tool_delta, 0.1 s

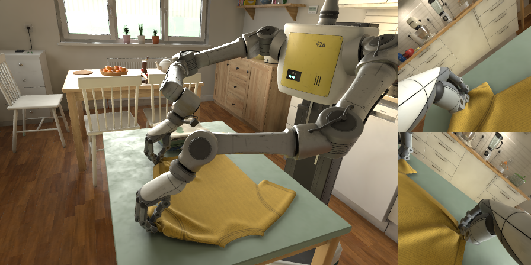R -123 472 805, -1 100 -1, -93 -1 -36, 0, tips 20 55 129, 26 63 136, 6 61 135, -11 55 131. L -90 472 501, -1 100 0, 93 1 36, 0, tips 20 -55 129, 27 -64 135, 7 -59 134, -11 -57 131. Camera 489, 2 41 91, 100 -5 0

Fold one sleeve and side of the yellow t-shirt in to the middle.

R500500503501500500500t503529481i494472486m499488493r500500500 L500501503499500500500t503472482i494527488m499511495r500501500
